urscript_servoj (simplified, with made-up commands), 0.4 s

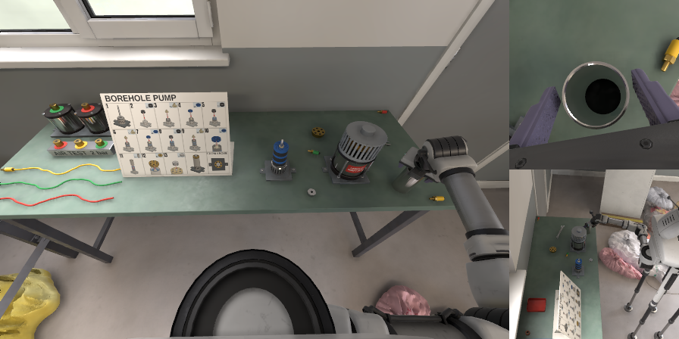R joints 100 83 -86 90 -120 68 43, 643 -552 86, 36 -43 -82, -77 -64 0, 75. Torso joints 610. Base. Camera 246 -1 597, 63 -1 -77, -2 -100 0
servoj([1.7399, 1.4437, -1.4946, 1.5734, -2.0998, 1.1912, 0.7579])
rq_move(81)
set_torso([0.610])
set_base([0.000, 0.000, 0.0000])

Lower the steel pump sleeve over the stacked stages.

servoj([1.7407, 1.4399, -1.4978, 1.5741, -2.1040, 1.1886, 0.7592])
rq_move(174)
set_base([0.000, 0.000, 0.0001])
